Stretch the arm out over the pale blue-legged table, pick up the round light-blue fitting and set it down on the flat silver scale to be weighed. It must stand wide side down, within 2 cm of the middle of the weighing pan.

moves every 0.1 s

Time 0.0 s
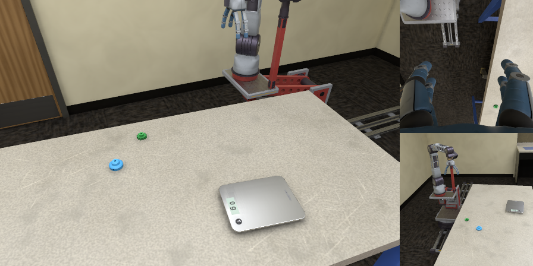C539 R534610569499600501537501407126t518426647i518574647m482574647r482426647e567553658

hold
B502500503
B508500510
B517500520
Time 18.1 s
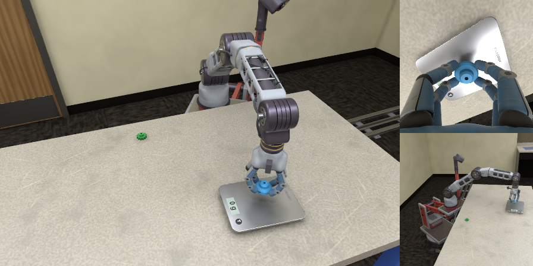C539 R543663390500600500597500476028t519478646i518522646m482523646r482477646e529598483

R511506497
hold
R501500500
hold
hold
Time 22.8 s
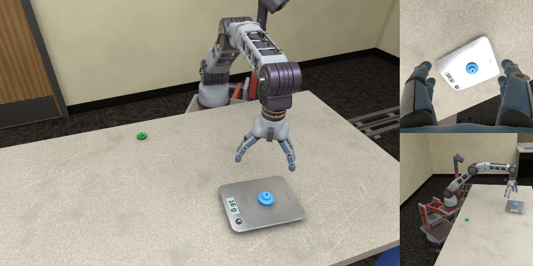C539 R543644399500600500597500476126t518426647i518574647m482574647r482426647e527587492

done
